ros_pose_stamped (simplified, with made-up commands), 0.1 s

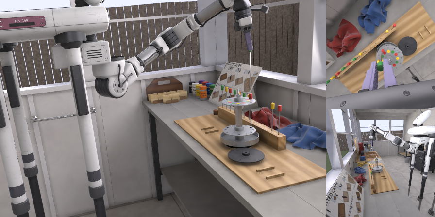R 806 -114 1261, 16 -8 -98, -45 -89 0, 13. Base. Camera 111 -1238 1376, 25 93 -26, 96 -28 -8
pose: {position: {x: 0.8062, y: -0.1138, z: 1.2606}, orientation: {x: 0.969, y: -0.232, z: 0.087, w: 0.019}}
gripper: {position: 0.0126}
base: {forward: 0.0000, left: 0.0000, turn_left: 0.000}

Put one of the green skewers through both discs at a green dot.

pose: {position: {x: 0.7929, y: -0.1062, z: 1.2606}, orientation: {x: 0.955, y: -0.282, z: 0.086, w: 0.024}}
gripper: {position: 0.0076}
base: {forward: -0.0001, left: -0.0002, turn_left: 0.000}
